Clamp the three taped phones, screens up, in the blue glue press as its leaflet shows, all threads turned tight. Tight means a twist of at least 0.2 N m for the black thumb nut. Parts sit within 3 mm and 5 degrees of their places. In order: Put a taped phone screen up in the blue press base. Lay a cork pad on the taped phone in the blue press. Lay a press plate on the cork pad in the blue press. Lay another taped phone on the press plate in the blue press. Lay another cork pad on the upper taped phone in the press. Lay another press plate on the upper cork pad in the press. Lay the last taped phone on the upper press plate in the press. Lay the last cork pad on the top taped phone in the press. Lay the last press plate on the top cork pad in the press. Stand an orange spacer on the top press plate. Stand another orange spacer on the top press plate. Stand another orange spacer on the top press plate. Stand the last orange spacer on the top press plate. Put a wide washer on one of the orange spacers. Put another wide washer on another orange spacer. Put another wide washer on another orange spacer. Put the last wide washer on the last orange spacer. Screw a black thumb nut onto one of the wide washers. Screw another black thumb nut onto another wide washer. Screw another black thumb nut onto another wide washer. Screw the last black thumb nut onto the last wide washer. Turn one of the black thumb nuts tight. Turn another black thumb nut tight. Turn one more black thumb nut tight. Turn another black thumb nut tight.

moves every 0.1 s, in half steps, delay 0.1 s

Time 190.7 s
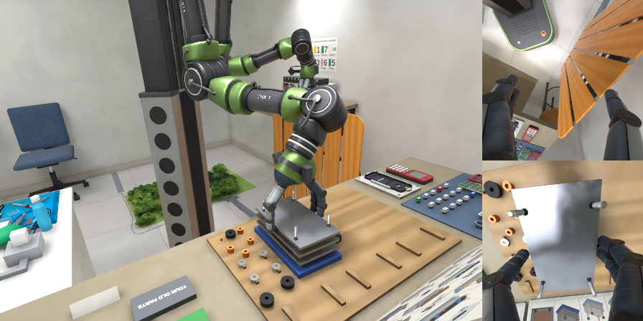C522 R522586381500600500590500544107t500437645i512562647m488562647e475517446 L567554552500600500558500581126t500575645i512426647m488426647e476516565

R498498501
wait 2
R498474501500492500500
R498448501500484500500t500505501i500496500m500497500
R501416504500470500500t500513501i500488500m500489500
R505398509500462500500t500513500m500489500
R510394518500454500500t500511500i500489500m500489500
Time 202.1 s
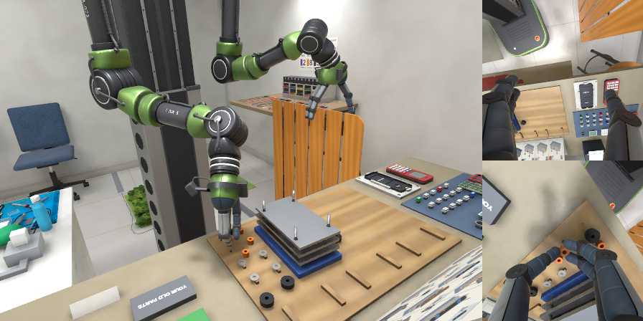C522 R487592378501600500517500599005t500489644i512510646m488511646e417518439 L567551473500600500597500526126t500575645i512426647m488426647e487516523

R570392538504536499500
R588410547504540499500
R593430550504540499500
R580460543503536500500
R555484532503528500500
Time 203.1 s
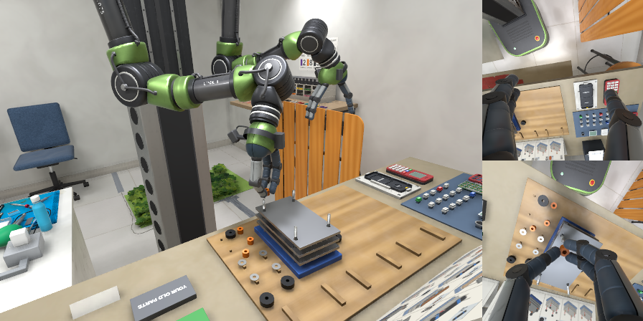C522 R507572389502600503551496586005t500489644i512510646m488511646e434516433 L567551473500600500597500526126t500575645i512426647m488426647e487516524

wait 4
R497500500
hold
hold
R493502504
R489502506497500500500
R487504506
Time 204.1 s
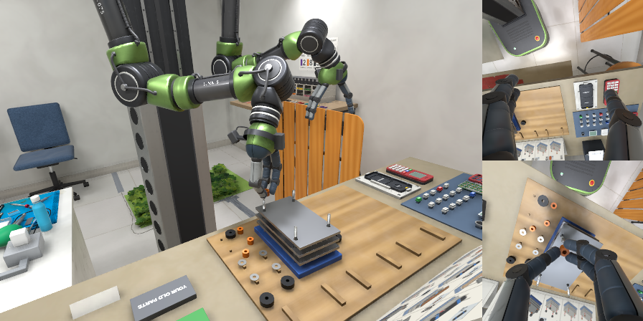C522 R507572389502600503551496586005t500489644i512510646m488511646e434516433 L567551473500600500597500526126t500575645i512426647m488426647e487516523

R488506505
R493510504
R494516502
R497518503
R498518501
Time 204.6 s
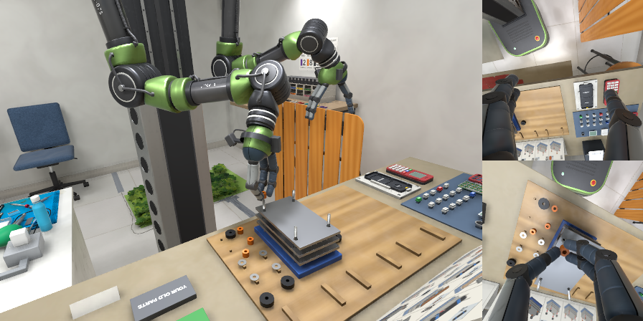C522 R506575390502600502550497586005t500489644i512510646m488511646e432516433 L567551473500600500597500526126t500575645i512426647m488426647e487516523

R498514501
hold
R497502500499500498500
hold
hold
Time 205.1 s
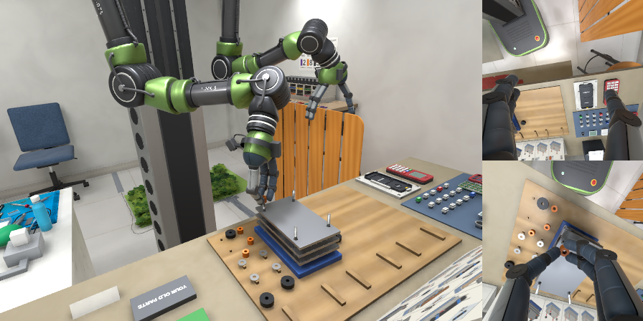C522 R506577390502600502551497586005t500489644i512510646m488511646e432516433 L567551473500600500597500526126t500575645i512426647m488426647e487516523

R498498501
hold
R498500501
R498512501
R498526501
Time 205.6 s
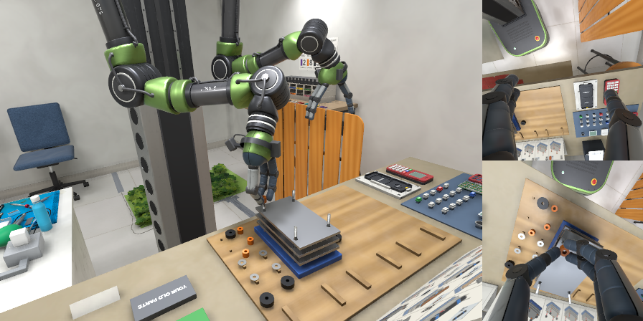C522 R506577390502600502551497586005t500489644i512510646m488511646e432516434 L567551473500600500597500526126t500575645i512426647m488426647e487516523

R498534501
R498532501t500502499m500498499
R497520500t500501500i500499500m500499500
Rt500499500i500501500m500501500
Rt500498500i500502500m500502500
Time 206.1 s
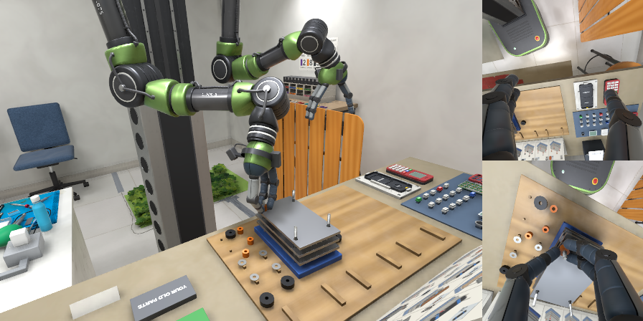C522 R506583390502600502551497586005t500488645i512510646m488511646e433516433 L567551473500600500597500526126t500575645i512426647m488426647e487516523

Rt500496500i500504500m500504500
Rt500496500i500505500m500504500
hold
Rt500497500i500504500m500503500
hold
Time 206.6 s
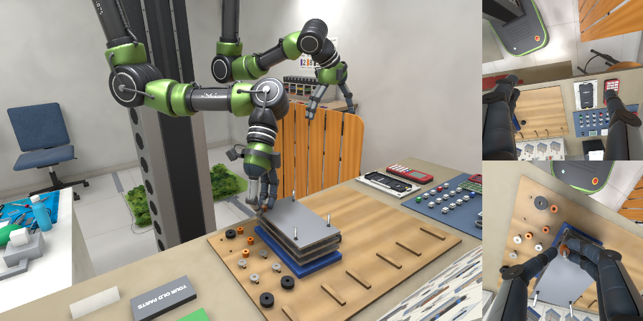C522 R505583390502600502551497586015t500483645i512516646m488516646e432516433 L567551473500600500597500526126t500575645i512426647m488426647e487516523

Rm500502500
Rt500499501
Rt500499501
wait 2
R498478501500496500500
R498452501500492500500
R494424499498482501500
R489412496498474501500
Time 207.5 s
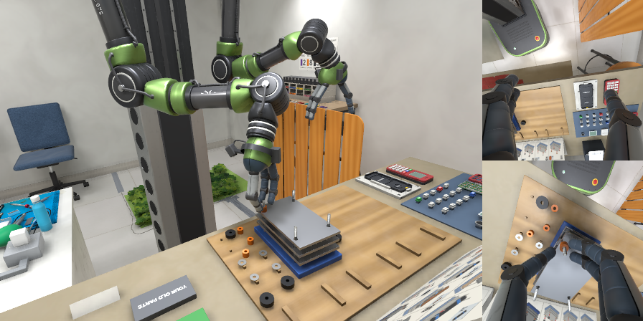C522 R506579390502600502548497588019t500481646i512517646m488518646e432516434 L567551473500600500597500526126t500575645i512426647m488426647e487516523

R480428488498464501500
R472456482498458501500
R465486477498456501500
R465502477497454500500
R469518479497454500500
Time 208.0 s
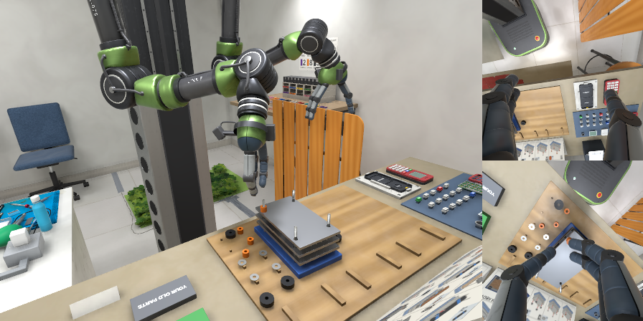C522 R501568387501600501524499597019t500481646i512517646m488518646e426517435 L567551473500600500597500526126t500575645i512426647m488426647e487516523

R476532484497452500500
R481550490498454501500
R488566495498454501500
R493574498500456500500
R497576500499458498500
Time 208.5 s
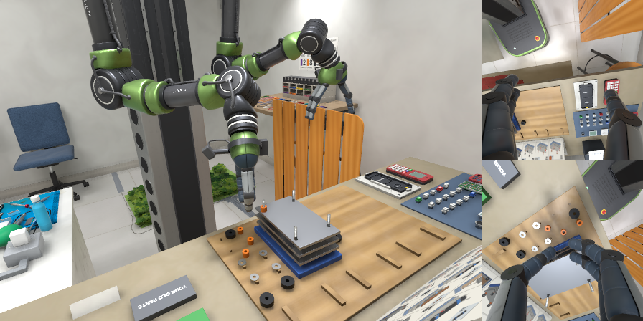C522 R497577384500600501491499600019t500481646i512517646m488518646e419518438 L567551473500600500597500526126t500575645i512426647m488426647e487516523

R497564503499464498500
R497548503499474498500
R498528501499484498500
hold
hold
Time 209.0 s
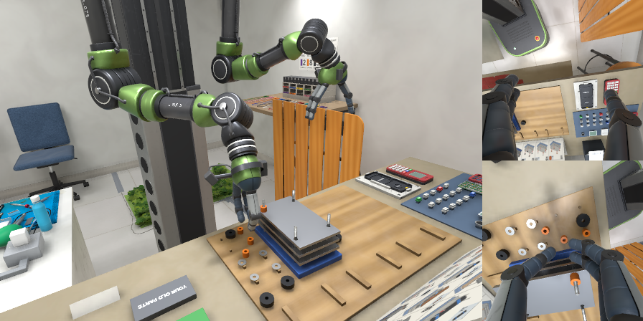C522 R497588384500600500471500596019t500481646i512517646m488518646e416518439 L567551473500600500597500526126t500575645i512426647m488426647e487516523

hold
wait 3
R498516504
R498534504
R500552503
R501556502
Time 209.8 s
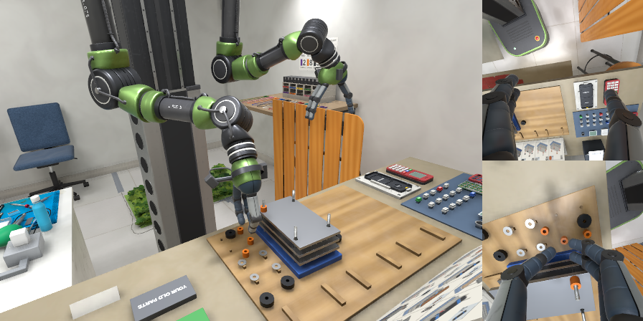C522 R497590384500600500470500595019t500481646i512517646m488518646e416518439 L567551473500600500597500526126t500575645i512426647m488426647e487516523

R500552503
R498540501
R497526503
hold
hold
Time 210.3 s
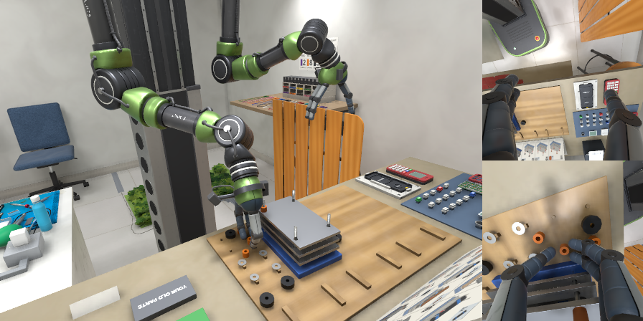C522 R497600384500600500470500595019t500481646i512517646m488518646e419518438 L567551473500600500597500526126t500575645i512426647m488426647e487516523

Rt500504500i500497500m500497500
Rt500505500i500496500m500496500
Rt500505500
Rt500505500i500496501m500496501
Rt500505500i500496501m500496501
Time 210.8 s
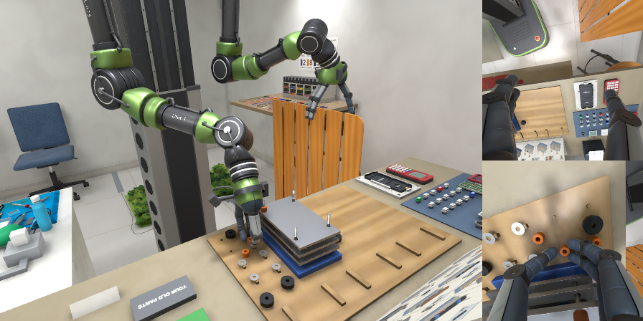C522 R498600384500600500470500595013t500485646i512514646m488515646e419518438 L567551473500600500597500526126t500575645i512426647m488426647e487516523

Ri500496500m500496500
Rt500504499i500497499m500497499
Rt500506497i500496498m500496498
hold
Ri500496499m500496499
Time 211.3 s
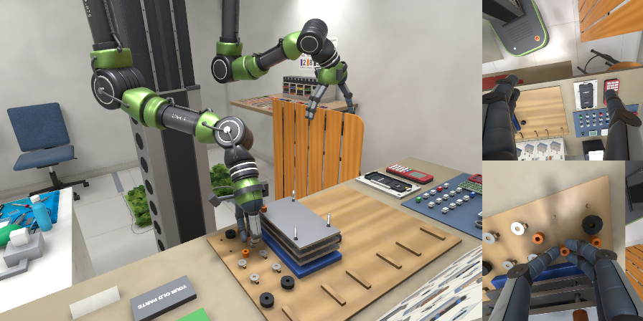C522 R498600384500600500470500595005t500489645i512511647m488511646e419518438 L567551473500600500597500526126t500575645i512426647m488426647e487516523

Rt500505499i500496499
hold
hold
hold
R498476501
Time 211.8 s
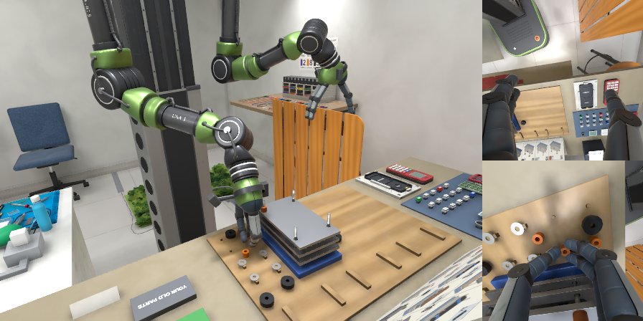C522 R497600384500600500470500595004t500490645i512511646m488511647e419518438 L567551473500600500597500526126t500575645i512426647m488426647e487516523

R498450501
R498412501
R500392500
R511386488500508500500
R528398474503518500500
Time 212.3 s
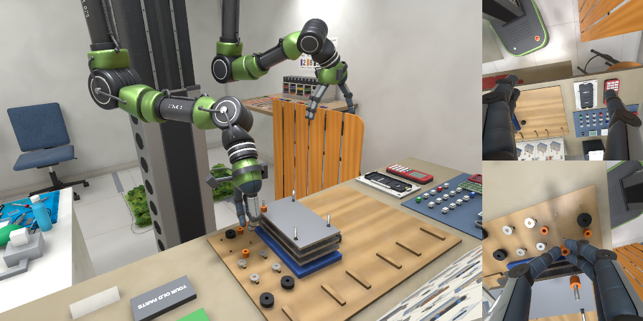C522 R498587384500600500470500595004t500490645i512511647m488511647e416518439 L567551473500600500597500526126t500575645i512426647m488426647e487516523

R548422455503532500500
R564446442504540502500
R573462435504546502500
R575468430504548502500
R573470432503548500500
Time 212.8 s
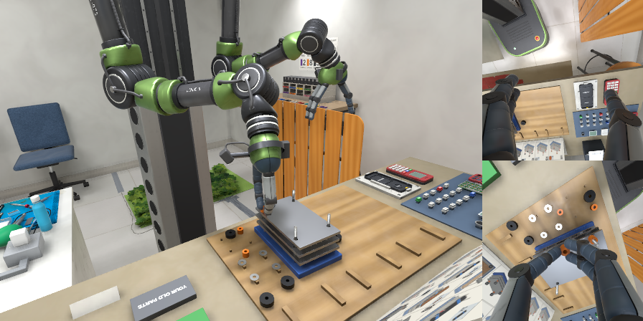C522 R509574374500600502494498600004t500490645i512511647m488511647e429517433 L567551473500600500597500526126t500575645i512426647m488426647e487516523

R567474437503546500500
R551492452503536500500
R534508466500524500500
R517514483500512500500
hold
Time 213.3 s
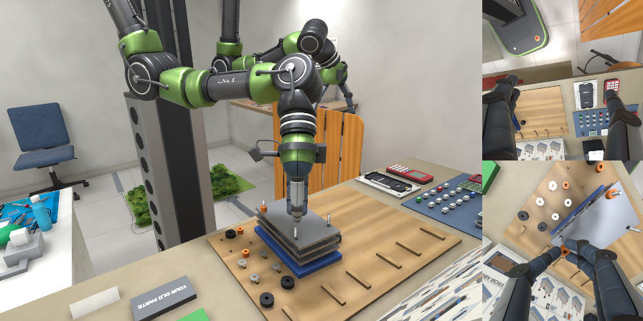C522 R520571363501600504520496598004t500490645i512511647m488511647e448511422 L568551473500600500597500526126t500575645i512426647m488426647e487516524

R502502499500502500500
hold
hold
R498500501
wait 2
R493500501499500498500
R488502502499500496500
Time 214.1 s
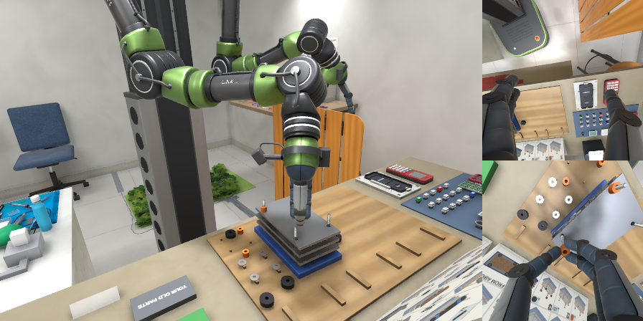C522 R521572362500600504522496598004t500490645i512511647m488511647e450510420 L567551473500600500597500526126t500575645i512426647m488426647e487516524

R486504501
R488506502
R491512502
R496516501
R497518500
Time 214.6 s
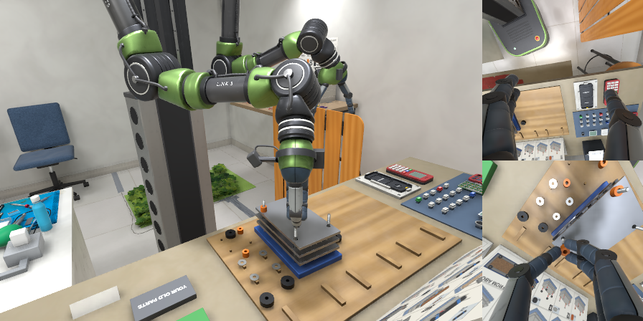C522 R519573363502600504522496598004t500490645i512511647m488511647e447511421 L567551473500600500597500526126t500575645i512426647m488426647e487516524

R497518500
hold
hold
R498502501
hold
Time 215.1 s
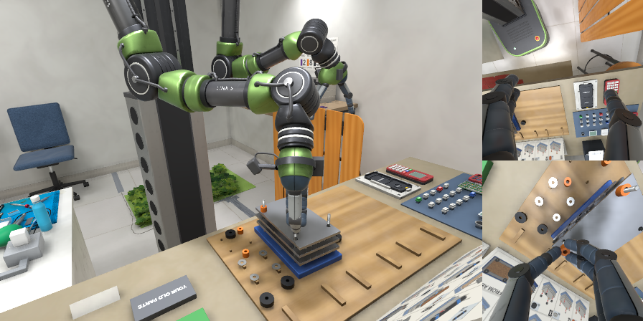C522 R519577362502600504522496598004t500490645i512511647m488511647e447511421 L567551473500600500597500526126t500575645i512426647m488426647e487516524

hold
hold
R498512501
R498526501
R498534501
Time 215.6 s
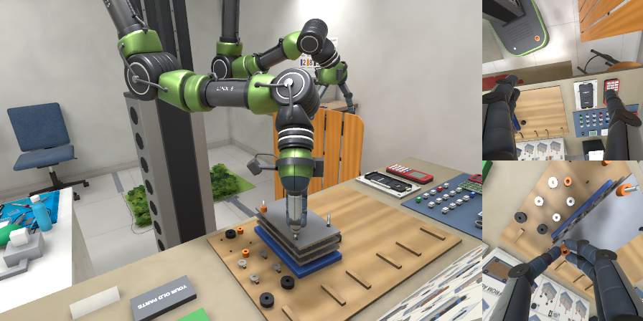C522 R519577362502600504522496598004t500490645i512511647m488511647e448511421 L567551473500600500597500526126t500575645i512426647m488426647e487516524

R498532501t500503499i500497499m500497499
Rt500501500i500499500m500499500
Rt500499500i500501500m500501500
Rt500498500i500502500m500503500
Rt500497500i500504500m500504500
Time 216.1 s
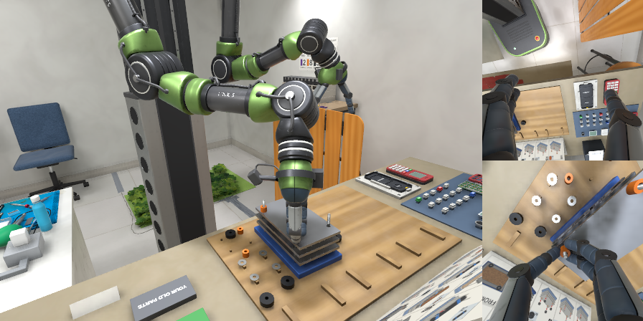C522 R519582362502600504522496598005t500489646i512511647m488511647e448511421 L567551473500600500597500526126t500575645i512426647m488426647e487516524

Rt500495500i500505500m500505500
Rt500491500i500507500m500505500
Rt500491500i500504500
Rt500492500i500502500
Rt500494501
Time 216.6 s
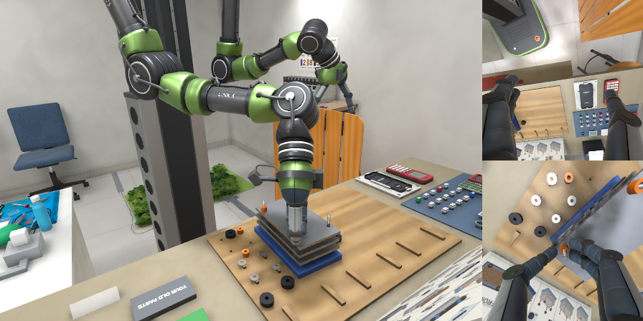C522 R519583363502600504522496598018t500482645i512518647m488517647e448511421 L567551473500600500597500526126t500575645i512426647m488426647e487516524

R497500500t500498501
Rt500502500
hold
Rt500503500
Ri500499500
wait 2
R498476501500498500500
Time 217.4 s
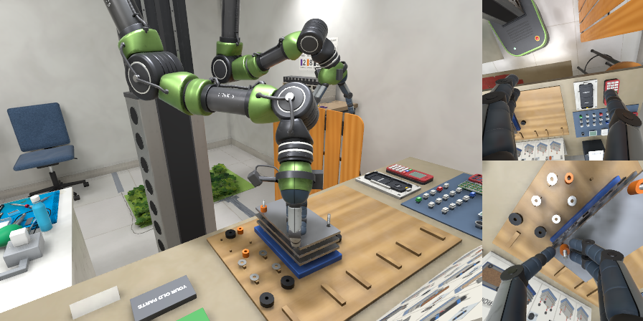C522 R519583362502600504522496598020t500481646i512518647m488518647e448511421 L567551473500600500597500526126t500575645i512426647m488426647e487516524

R497452503500494500500
R489424506499484498500
R478414511497476500500
R460434517497466500500
R444468526497458500500
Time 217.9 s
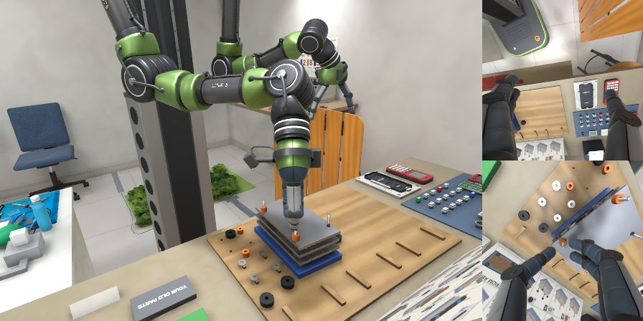C522 R518572363502600503513497599020t500481646i512518647m488518647e445512423 L568551473500600500597500526126t500575645i512426647m488426647e487516524

R432500530498454501500
R429516533497452500500
R430524532497452500500
R435530531497452500500
R442538527497452500500
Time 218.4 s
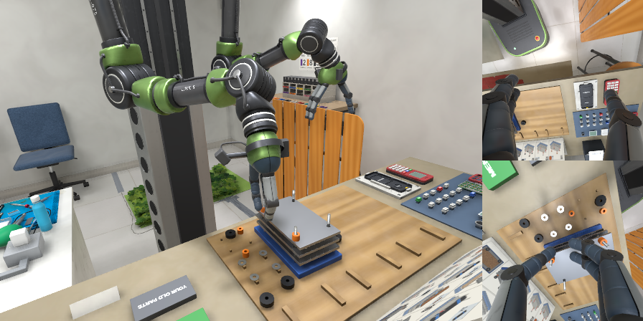C522 R504572369501600502481499598020t500481646i512518647m488518647e429517431 L567551473500600500597500526126t500575645i512426647m488426647e487516524

R449548524497454500500
R458558519498454501500
R467564514498458501500
R479560509498464501500
R488550507497474500500
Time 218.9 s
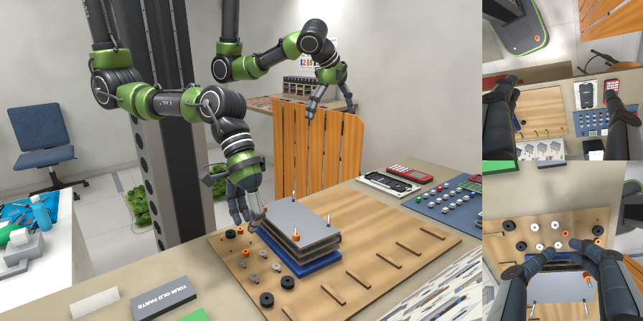C522 R496583373500600501450499587020t500481646i512518647m488518647e418518439 L567551473500600500597500526126t500575645i512426647m488426647e487516523

R495532504499484498500
hold
R498504501
hold
hold
hold
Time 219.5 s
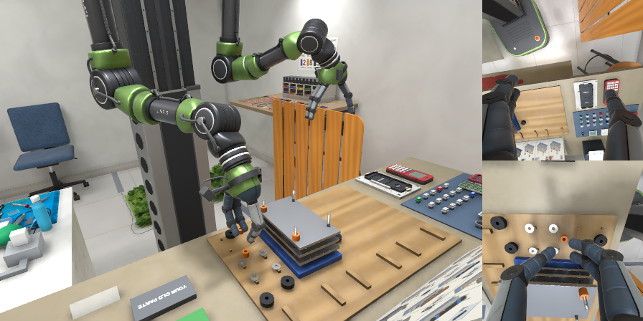C522 R495588374500600500442500582020t500481646i512518647m488518647e417518440 L567551473500600500597500526126t500575645i512426647m488426647e487516523

hold
R498516501
R497534503
R497552503
R496556501
R497552500
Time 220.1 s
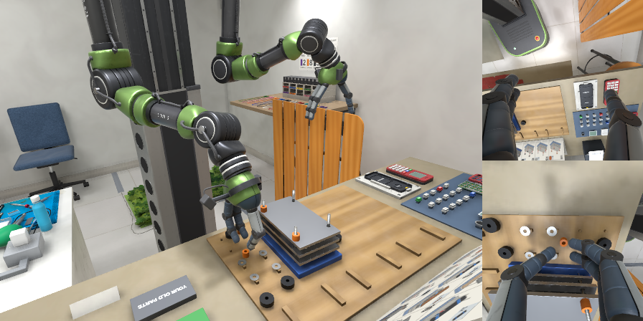C522 R495594374500600500442500582020t500481646i512518647m488518647e417518439 L567551473500600500597500526126t500575645i512426647m488426647e487516523

R497542503
R498526501
hold
R498502501
Rt500504500i500496500m500495500
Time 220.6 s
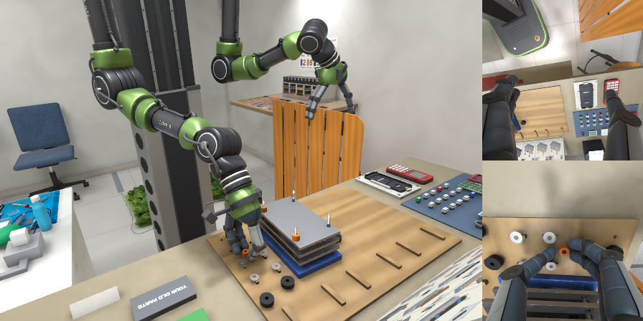C522 R495600374500600500442500582019t500481645i512518647m488518647e419518438 L567551473500600500597500526126t500575645i512426647m488426647e487516523

Rt500505500i500495500
Ri500495500m500495500
Rt500505500i500495500m500494500
Rt500502499i500498499m500498499
Rt500506498i500496498m500496498
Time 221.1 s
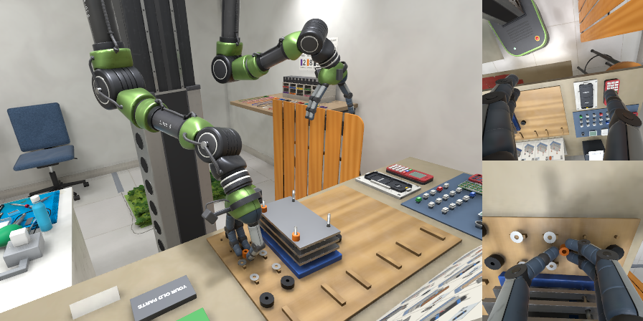C522 R495600374500600500442500582008t500486646i512512647m488512647e419518438 L567551473500600500597500526126t500575645i512426647m488426647e487516523

Ri500496498m500496498
hold
hold
R498478501
R501454502
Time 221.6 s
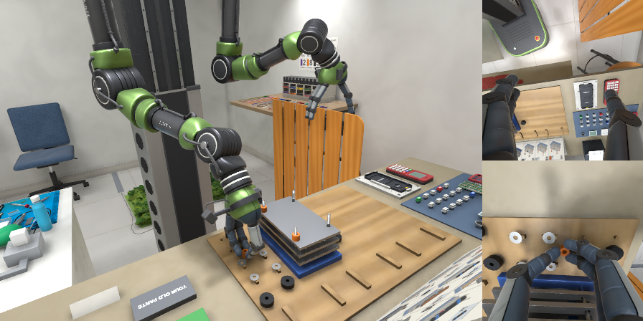C522 R494600374500600500442500582005t500488645i512510646m488510646e419518438 L567551473500600500597500526126t500575645i512426647m488426647e487516523

R513422500
R528404500501500502500
R554400499
R580408499503498503500
R601428500
